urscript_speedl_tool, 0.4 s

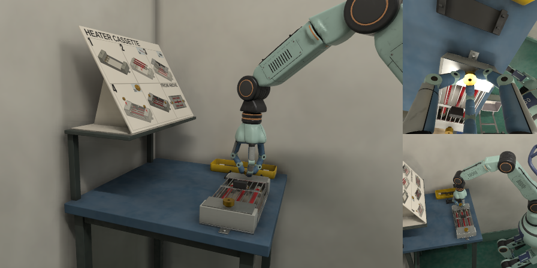R 153 275 887, 0 100 0, 85 0 -53, 23, tips 0 -19 146, 17 11 146, -17 10 146. Base. Camera 345, 1 18 98, 100 -3 0

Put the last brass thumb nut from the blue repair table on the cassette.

speedl(in_tool([0.000, 0.001, 0.003, -0.02, 0.01, -1.14]), a=5)
rq_move(206)
set_thumb([0.000, -0.018, 0.005])
set_index([0.017, 0.009, 0.004])
set_middle([-0.020, 0.016, 0.007])
set_base([0.000, 0.000, 0.000])
